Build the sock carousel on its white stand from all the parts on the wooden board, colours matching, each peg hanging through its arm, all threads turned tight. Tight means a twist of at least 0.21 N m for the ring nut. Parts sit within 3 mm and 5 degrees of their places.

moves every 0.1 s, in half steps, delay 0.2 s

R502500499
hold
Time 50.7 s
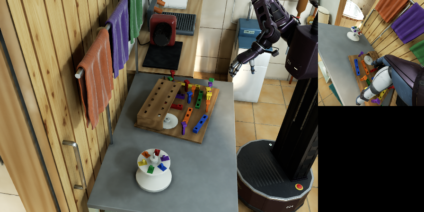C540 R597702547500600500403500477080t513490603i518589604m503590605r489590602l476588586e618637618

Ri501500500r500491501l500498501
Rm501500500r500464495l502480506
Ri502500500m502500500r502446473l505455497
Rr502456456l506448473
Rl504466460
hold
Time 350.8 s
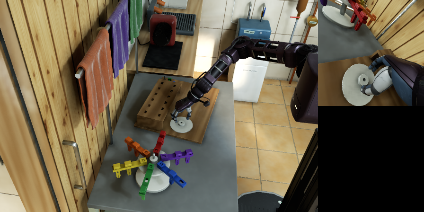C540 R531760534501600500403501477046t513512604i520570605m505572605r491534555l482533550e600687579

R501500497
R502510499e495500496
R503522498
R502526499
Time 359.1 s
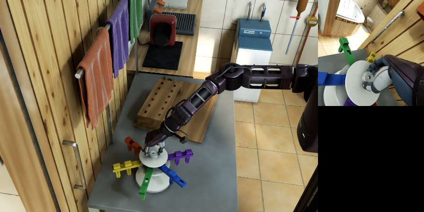C540 R498736456496600503403497476025t514520604i520557605m505558605r491536547l482535543e572677504

R502508499
hold
hold
Rt501512497i499494498m500494498
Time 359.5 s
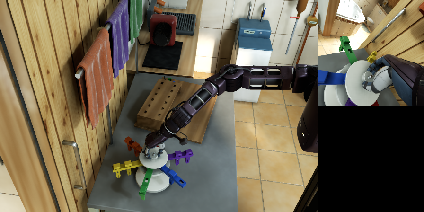C540 R498738456496600503403497476025t514520604i520557605m505558605r491536547l482535543e572678504

R502496499t500504499i500498499m500498499
Rt500499500i500501500m500501500
Rt500497500i500503500m500503500
Rt500495500i500505500m500505500
Rt500492500i500509500m500508500r500500501l500500502
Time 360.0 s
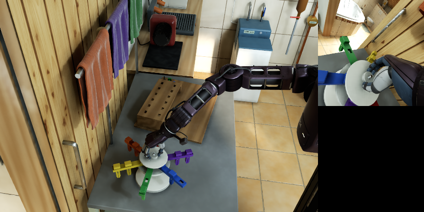C540 R498738456496600503403497476028t514518604i520558605m505559605r491536547l482535543e572678504

Rt499495500r500498505l500499503
Ri500504500r500499504l501498505
Rl500499503
R502486496r500500502l500500503
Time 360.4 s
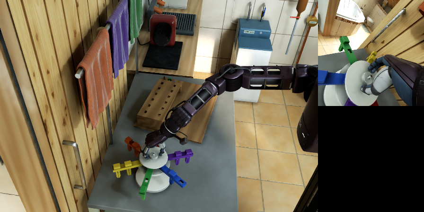C540 R498738456496600503403497476042t513512604i520566605m506566605r491534550l482534545e572678504

R502464496l500500501e498474504
R502446499r500500502l501500501
R503442498r500500502l501500501
R503456498
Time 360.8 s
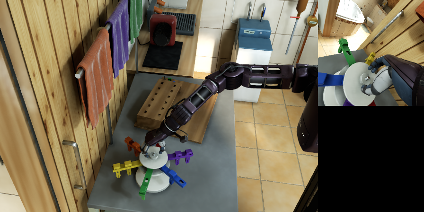C540 R498734456496600503403497476043t513511604i520567605m506567605r491534553l482533548e572676504

R501476497l500500501
R502494499r500500501
hold
hold
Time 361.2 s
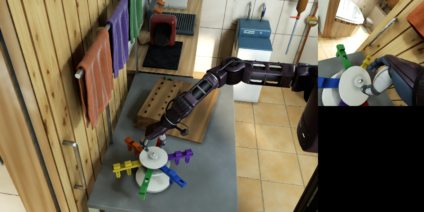C540 R498727456496600503403497476043t513511604i520567605m506567605r491534554l482533549e572671506

B500499501
B499492506
B498479517
B497464529
B496453538
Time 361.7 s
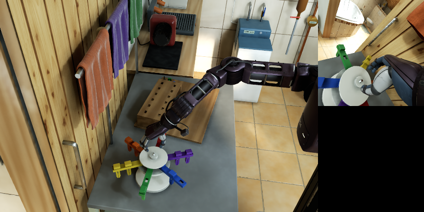C540 R498727456496600503403497475043t513511604i520567605m506567605r491534555l482533550e571671507

B496446544
B496444545
B496447542
B496455536
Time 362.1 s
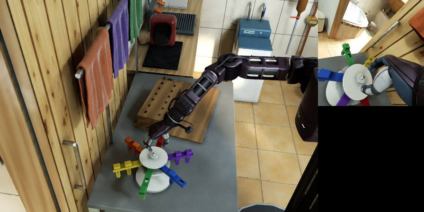C540 R502726458496600503406497466043t513511604i520567605m506567605r491534555l482533550e570671514

B497468527
B499483515
B499491508
B496486512
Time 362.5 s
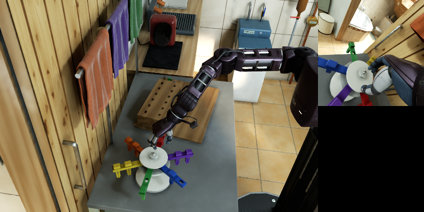C540 R505726460496600502410497457043t513511604i520567605m506567605r491534555l482533550e567671523

B491472524
B487457535
B484447543
B483444546
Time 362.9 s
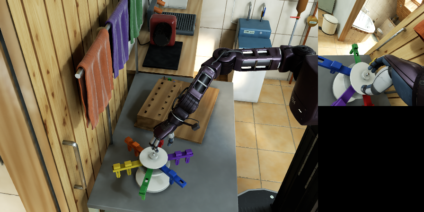C540 R507727458496600503412498453043t513511604i520567605m506567605r491534555l482533550e567671526

B484446545
B486452540
B489463531
B493478519
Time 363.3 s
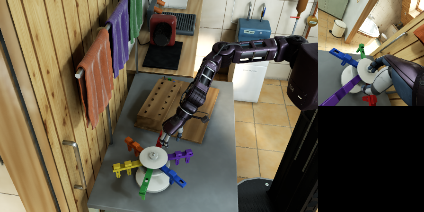C540 R517726464495600501419497441043t513511604i520567605m506567605r491534555l482533550e567671538

hold
hold
hold
hold
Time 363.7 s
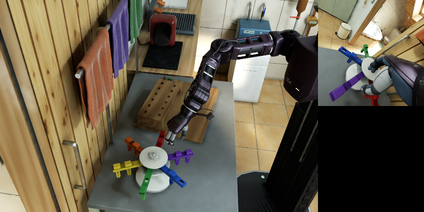C540 R520726465495600501422497437043t513511604i520567605m506567605r491534555l482533550e566671540

hold
hold
hold
hold
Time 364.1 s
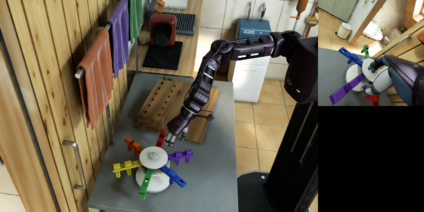C540 R520727464495600501422497438043t513511604i520567605m506567605r491534555l482533550e566671540

R501498523500510500500
R500498552500520500500
R495496586500532500500
R494496606500538500500
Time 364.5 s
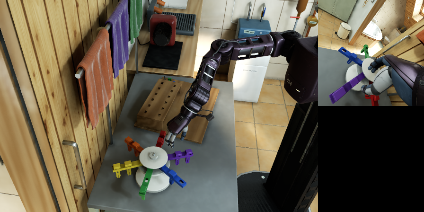C540 R520727467495600501420497441043t513511604i520567605m506567605r491534555l482533550e566671544

R492496619499544498500e495486589
R494496622499546498500e501486587
R494496625501548497500e506488584
R494496625502546499500e510494583
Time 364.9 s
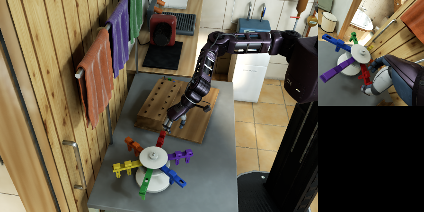C540 R519726485496600502408497460043t513511604i520567605m506567605r491534555l482533550e565669557

R492496626502546499500e514494579
R493496623500546500500e518492576
R493496623499548498500e520476565
R493494623499548498500e522462562
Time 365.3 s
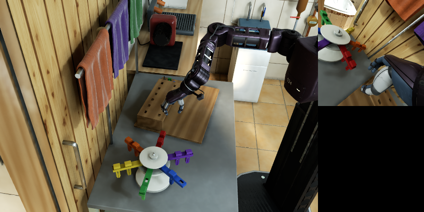C540 R517725513497600502400498495043t513511604i520567605m506567605r491534555l482533550e568667577

R493496623502546499500e524466556
R493494623502546499500e526466552
R493496623500546500500e526482552
R491494624500548500500e530490554
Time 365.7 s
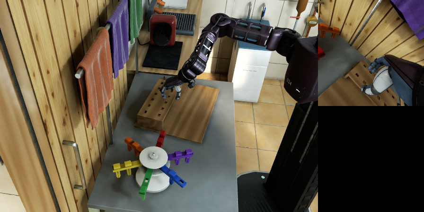C540 R516725537499600502404498526043t513511604i520567605m506567605r491534555l482533550e572661588

R494496625500548500500e528504551
R494496625500546500500e527508547
R494494625500546500500e528506544
R493494623500546500500e525504536
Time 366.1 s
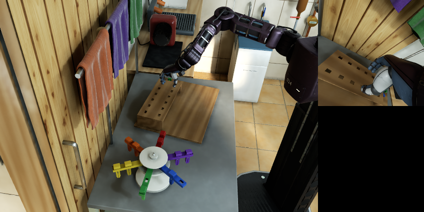C540 R514724562500600502417499556043t513511604i520567605m506567605r491534555l482533550e578660599

R493494623500548500500e521506529
R491496624500548500500e517508523
R494498625500546500500e515508519
R493500623500546500500
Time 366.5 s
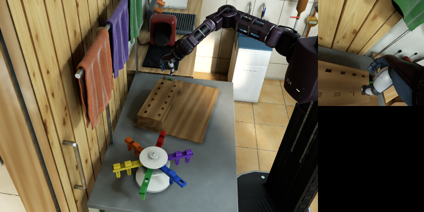C540 R512723587500600501439500579043t513511604i520567605m506567605r491534555l482533550e583661605

R493514616501544502500
R495536600501538502500
R496564576501528502500
R498584549501518502500
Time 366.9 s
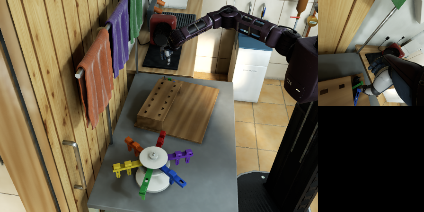C540 R511724608501600500462500593043t513511604i520567605m506567605r491534555l482533550e583663606

R500594522501510502500
R500596504
R502594499
R502590496
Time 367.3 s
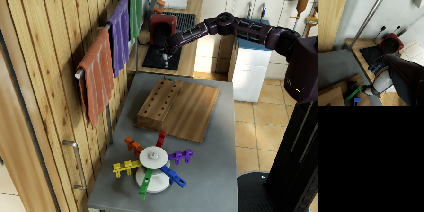C540 R510739620500600500477500597043t513511604i520567605m506567605r491534555l482533550e581672603

R503576498
R503558498
R502530499
R502510499
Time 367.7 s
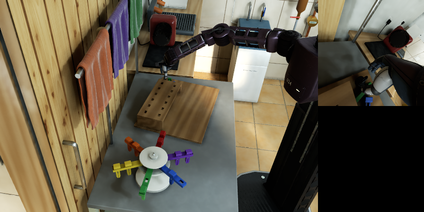C540 R510757620500600500477500597043t513511604i520567605m506567605r491534555l482533550e578682596

hold
hold
hold
hold
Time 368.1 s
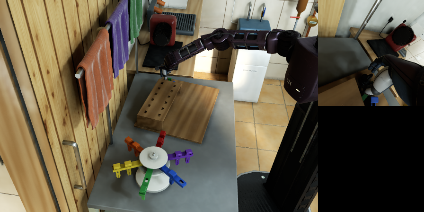C540 R510761620500600500477500597043t513511604i520567605m506567605r491534555l482533550e577686594

hold
R502496496
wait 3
R506512501
R506524501499500498500
R506528501
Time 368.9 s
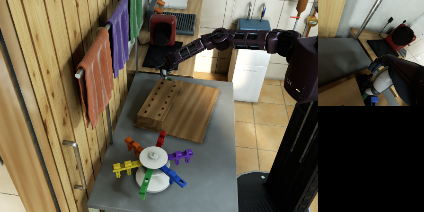C540 R510761620500600500477500597043t513511604i520567605m506567605r491534555l482533550e577686594

R503524501t500505500i500495500m500495500
R503516498
R503508498t500505500i500495500m500495500
R503502498t500504500i500496500m500495500
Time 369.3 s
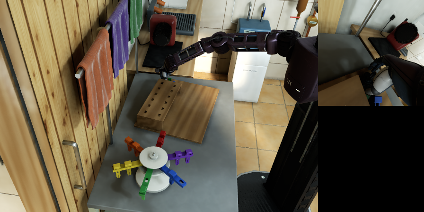C540 R511767620501600499477501597038t513513604i520564605m505565605r491534555l482533550e576691591

Rt500504500i500496500m500495500
Rt500504500i500496500m500495500
Rt500504500i500496500m500495500
Rt500504500i500496500m500495500
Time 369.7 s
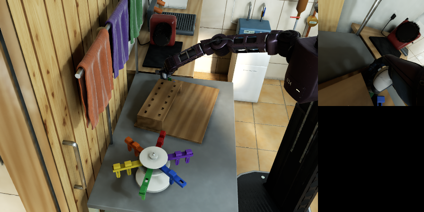C540 R511768620500600499477501597028t513518604i520559605m505559605r491534555l482533550e576691590

Rt499500500i499500500m500499500
Rt500507499i499499500m500498499
R502484499t501514497i499496499m500495498r500500498l501500498
R502460499t502518495i499493498m499492497
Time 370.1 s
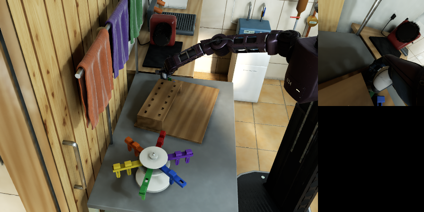C540 R511768620500600500477501597025t513519605i520557605m506556606r491534555l482533550e576691590

R502426499t501516496i499492498r500500498e507438541
R503398498501500502500t501516495i499491497m499490496r500500498l500500498e513422551
R503384498r500500498e513422546
R503388498i499491498r500500498l500500498
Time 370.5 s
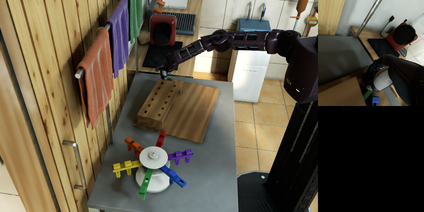C540 R510761620500600500477500597023t513522604i520557605m505557606r491534553l482533548e577685595

R503404498r500500498l500500498
R503424498
R502448499r500500498l500501498
R502474499
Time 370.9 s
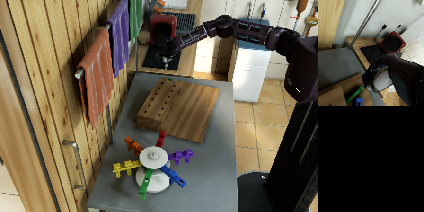C540 R511740620500600500477500597022t513521604i520556605m504556605r492534551l482533546e581672603

Rr500501498
hold
hold
hold
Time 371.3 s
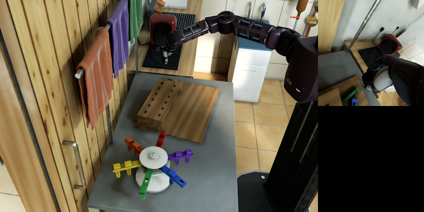C540 R510733620500600500477500597022t513521604i520556605m504556605r492535548l482534544e582669604

Rm501491497r500501499l500501499
R503500498
hold
hold
hold
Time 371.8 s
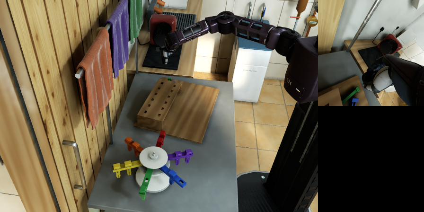C540 R511734620500600500477500597022t513521604i520556605m506556605r492536547l482535543e582669604

B502504504
B508514517
R501498494 B516528534
B522541549
B525548557
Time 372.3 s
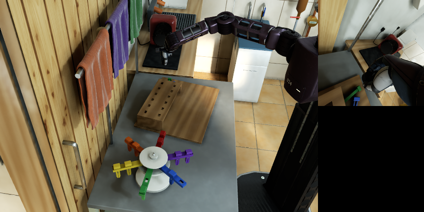C540 R509734616500600499475500597022t513521604i520556605m506556605r492536547l482535543e580669601

B524546555
B521538546
B513524529
B507512515
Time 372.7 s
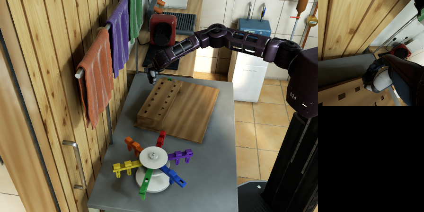C540 R492734569500600500461500592022t513521604i520556605m506556605r492536547l482535543e565669566

B508509515
B518518529
B528531547
B534540558
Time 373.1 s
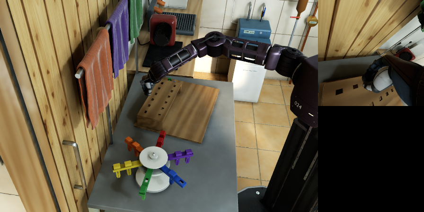C540 R488734549500600499454500589022t513521604i520556605m506556605r492536547l482535543e558669546

B535541559
B531535551
B521524536
B509510516
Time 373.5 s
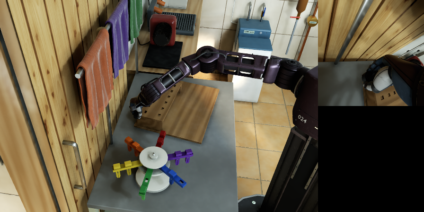C540 R477734503500600500442500582022t513521604i520556605m506556605r492536547l482535543e550669517

hold
hold
hold
hold
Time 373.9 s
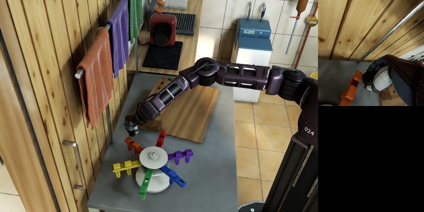C540 R476734484500600500437500578022t513521604i520556605m506556605r492536547l482535543e546669502

hold
hold
hold
hold
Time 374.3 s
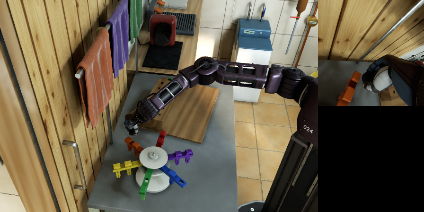C540 R475734485500600500437500578022t513521604i520556605m506556605r492536547l482535543e546669501

hold
hold
R511496491500486500500
R519492481500468500500
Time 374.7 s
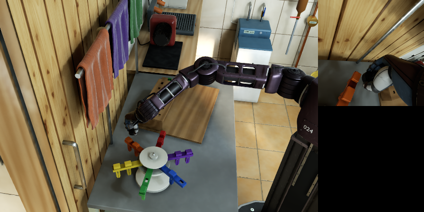C540 R475734485500600500437500578022t513521604i520556605m506556605r492536547l482535543e546669501

R527490471500450500500
R533486462500438500500
R537486458500430500500
R539486454500426500500
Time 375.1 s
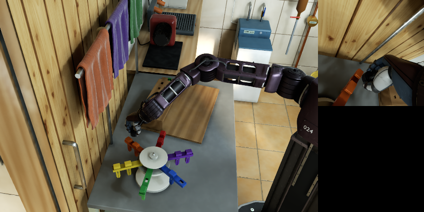C540 R479733481500600500421500561022t513521604i520556605m506556605r492536547l482535543e549668509

R538488455500426500500
R538486455499426498500
R538486455499426498500e519496533
R538486455500426500500e517492527
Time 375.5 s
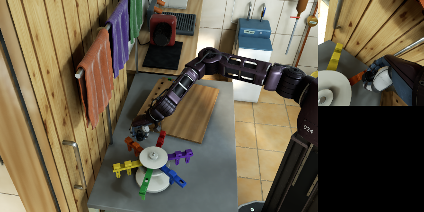C540 R485731473500600501402500522022t513521604i520556605m506556605r492536547l482535543e552667517

R539488454498424501500
R538486455500426500500
R534488460499432498500
R530490462499438498500
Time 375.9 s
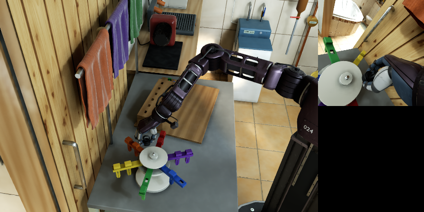C540 R492728464500600500404500471022t513521604i520556605m506556605r492536547l482535543e555667522

R523506473500456500500
R515520483500472500500
R509520492500486500500
hold
